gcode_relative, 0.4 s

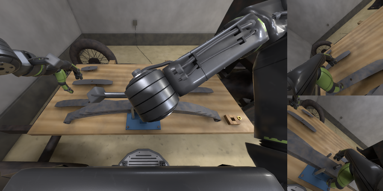R 297 4 157, 2 1 -100, 100 -2 2, 69, tips 15 6 124, 23 88 125, 6 91 125, -10 41 60, -22 40 54. L 393 299 172, 3 0 -100, -100 0 -3, 64, tips 15 -7 124, 24 -87 125, 6 -87 125, -10 -40 66, -22 -39 59. Base. Head 0 52. Camera 96 2 467, 61 0 -79, 0 -100 0

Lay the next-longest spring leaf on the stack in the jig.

T1 G91 G1 X0.3 Y0.0 Z7.4 A-0.1 B0.5 C0.5 S64.3
T1 M100 (thumb) -0.1 2.0 -0.2
T1 M100 (middle) 0.0 -8.8 0.8
T1 M100 (ring) 0.1 0.2 0.6
T1 M100 (little) -1.0 0.9 0.0
T2 G91 G1 X-7.4 Y-0.8 Z-74.5 A0.1 B-0.9 C0.0 S64.9
